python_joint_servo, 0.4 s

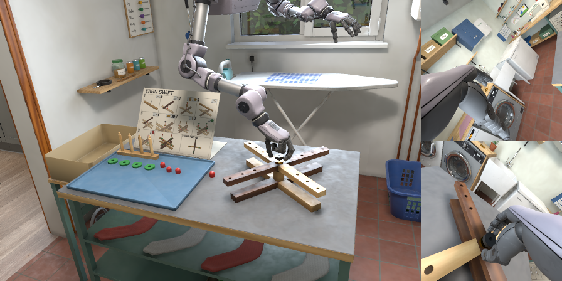R joints -10 19 90 26 -43 -14, 411 -376 121, 1 -2 -100, 99 17 1, 40, tips 15 19 124, 23 74 125, 5 74 125, -11 40 66, -27 38 60. L joints -32 61 139 13 -36 28, 418 317 436, 42 2 -91, -80 47 -36, 96, tips 15 12 123, 26 -105 124, 5 -106 125, -16 -106 122, -40 -102 103. Torso joints 730. Base. Camera 886 -1393 691, -56 72 -41, 81 58 -7
right.servo_j([-0.181, 0.327, 1.575, 0.456, -0.749, -0.239])
right.gripper.move(0.040)
right.move_thumb(0.015, 0.019, 0.124)
right.move_index(0.023, 0.074, 0.125)
right.move_middle(0.005, 0.074, 0.125)
right.move_ring(-0.011, 0.040, 0.066)
right.move_little(-0.027, 0.038, 0.060)
left.servo_j([-0.556, 1.063, 2.420, 0.221, -0.621, 0.480])
left.gripper.move(0.096)
left.move_thumb(0.015, 0.012, 0.123)
left.move_index(0.026, -0.105, 0.124)
left.move_middle(0.005, -0.106, 0.125)
left.move_ring(-0.016, -0.106, 0.122)
left.move_little(-0.040, -0.102, 0.103)
torso.move(0.730)
base.move(0.000, 0.000, 0.000)

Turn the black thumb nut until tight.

right.servo_j([0.033, 0.475, 1.357, 1.114, -1.165, -1.297])
right.move_thumb(0.015, 0.018, 0.124)
right.move_index(0.023, 0.075, 0.125)
right.move_ring(-0.012, 0.040, 0.066)
left.servo_j([-0.557, 1.066, 2.420, 0.217, -0.620, 0.485])
